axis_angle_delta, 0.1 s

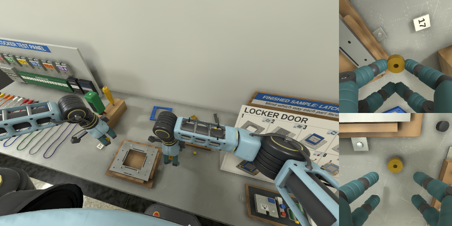R 350 54 51, 0 -17 -99, 100 0 0, 45, tips 19 -30 131, 19 32 131, -19 31 131, -19 -31 131. L 343 348 92, 14 -10 -98, 53 85 -1, 19, tips 19 18 131, 19 -17 131, -19 -6 130, -19 6 130. Base. Camera 127 22 615, 61 16 -77, 25 -97 0

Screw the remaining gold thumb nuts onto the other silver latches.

right position: 0.0 0.1 -1.3; rotation: -0.14 0.11 0.98 0.5; gripper: 4.1; thumb: 0.0 0.2 0.0; index: 0.0 -0.3 0.0; middle: 0.0 -0.4 0.0; ring: 0.0 0.4 0.0
left position: 0.0 0.0 0.0; gripper: 0.4; thumb: 0.0 -0.7 -0.2; index: 0.0 1.1 -0.4; middle: 0.0 0.9 -0.4; ring: 0.0 -0.9 -0.4
base: 0.0 0.0 0.0
